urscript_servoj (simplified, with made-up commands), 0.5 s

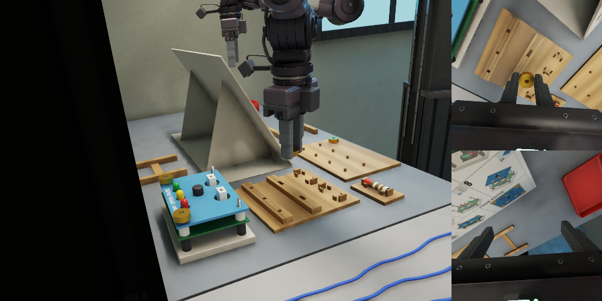R joints 0 -7 -9 106 -22 -108 30, 429 -111 212, 0 0 -100, 0 -100 0, 110. L joints 20 77 -65 108 -48 -24 74, 294 359 97, 2 -1 -100, -54 -84 0, 24. Torso joints 930. Base. Camera 334 938 322, 13 -93 -36, -99 -10 -9
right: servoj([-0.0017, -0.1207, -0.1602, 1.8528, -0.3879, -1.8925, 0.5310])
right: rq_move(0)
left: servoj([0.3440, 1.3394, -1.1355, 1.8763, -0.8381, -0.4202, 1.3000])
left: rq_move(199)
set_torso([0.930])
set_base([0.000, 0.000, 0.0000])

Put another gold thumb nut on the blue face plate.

right: servoj([-0.0026, -0.1207, -0.1597, 1.8539, -0.3881, -1.8924, 0.5305])
left: servoj([0.3903, 1.2980, -0.9980, 1.5828, -0.9693, -0.2633, 2.0601])
left: rq_move(255)
set_base([0.000, 0.000, -0.0001])
